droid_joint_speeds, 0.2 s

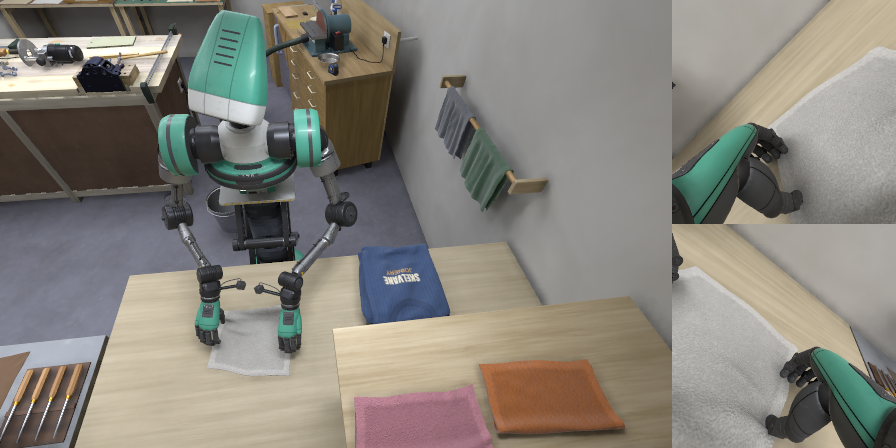R joints 8 19 -28 104 -6 -71 43, 473 -146 19, 2 -1 -100, 99 -17 2, 55, tips 15 12 124, 21 81 125, 4 82 125, -13 82 122, -28 84 110. L joints 25 22 -42 91 10 -62 35, 521 83 19, 2 0 -100, -99 15 -2, 54, tips 15 -12 124, 21 -81 125, 4 -82 125, -13 -82 122, -28 -84 109. Torso joints 321. Base. Camera 954 175 1126, -64 9 -77, 12 99 2

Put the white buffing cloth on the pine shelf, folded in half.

[0.00, -0.01, 0.00, -0.03, 0.00, 0.02, 0.00, 0.43, 0.000, 0.000, 0.000, 0.000, 0.000, 0.000, 0.000, 0.000, 0.000, 0.000, 0.000, 0.000, 0.000, 0.000, 0.000, 0.00, -0.01, 0.00, -0.05, -0.01, 0.04, 0.00, 0.44, 0.000, 0.000, 0.000, 0.000, 0.000, 0.000, 0.000, 0.000, 0.000, 0.000, 0.000, 0.000, 0.000, 0.000, 0.000, 0.000, 0.000, 0.000, 0.00]
